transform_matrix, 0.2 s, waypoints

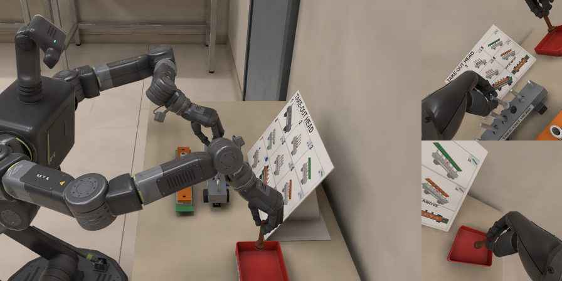R 730 -222 992, 0 0 -100, 100 -4 0, 4, tips 15 36 124, 21 55 126, 4 54 125, -12 48 121, -28 51 109. L 559 88 995, 30 6 -95, -95 10 -29, 3, tips 15 -37 124, 21 -56 126, 4 -54 125, -13 -49 122, -28 -52 109. Base. Camera 689 -1034 1773, -10 82 -56, 99 14 3
right matrix: 0.043 0.999 -0.004 0.730 0.999 -0.043 0.003 -0.222 0.002 -0.004 -1.000 0.992; gripper: 0.004; thumb: 0.015 0.036 0.124; index: 0.021 0.055 0.126; middle: 0.004 0.054 0.125; ring: -0.012 0.048 0.121; little: -0.028 0.051 0.109
left matrix: -0.080 -0.951 0.298 0.559 -0.993 0.103 0.062 0.088 -0.089 -0.290 -0.953 0.995; gripper: 0.003; thumb: 0.015 -0.037 0.124; index: 0.021 -0.056 0.126; middle: 0.004 -0.054 0.125; ring: -0.013 -0.049 0.122; little: -0.028 -0.052 0.109
base: 0.000 0.000 0.000

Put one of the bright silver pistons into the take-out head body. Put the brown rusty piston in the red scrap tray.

right matrix: 0.048 0.999 0.002 0.731 0.999 -0.048 -0.001 -0.223 -0.001 0.002 -1.000 0.962; gripper: 0.000; thumb: 0.016 0.045 0.121; index: 0.020 0.047 0.123; middle: 0.004 0.052 0.123; ring: -0.012 0.049 0.121; little: -0.028 0.052 0.109
left matrix: -0.083 -0.951 0.297 0.558 -0.993 0.105 0.059 0.087 -0.087 -0.290 -0.953 0.981; gripper: 0.000; thumb: 0.017 -0.046 0.121; index: 0.021 -0.048 0.123; middle: 0.004 -0.052 0.124; ring: -0.013 -0.050 0.122
